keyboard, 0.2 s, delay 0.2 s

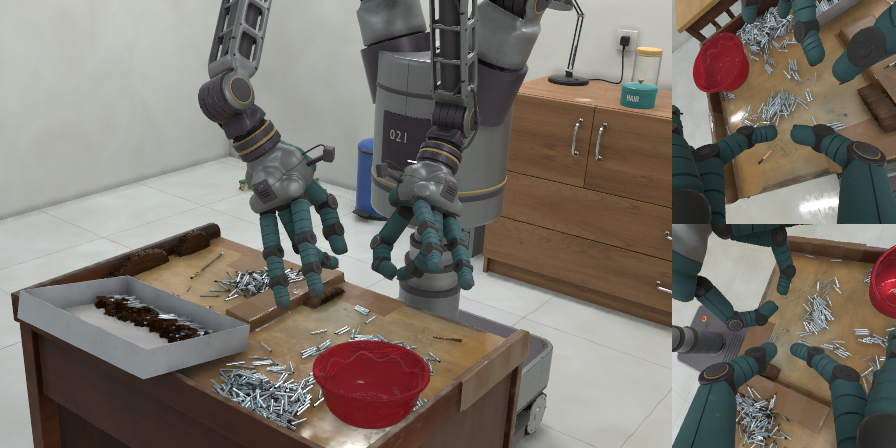R 11 604 1456, 56 83 2, -28 21 -94, 22, tips 0 -27 232, 37 165 206, 0 23 234, -37 165 206. L 131 650 1439, -34 78 -53, -49 33 81, 19, tips 0 25 208, 37 -164 206, 0 -23 211, -37 -164 206. Camera 757, 1 35 94, 100 -3 0

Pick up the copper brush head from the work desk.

L> d14 r2 s5 i4 q6 j3 x1
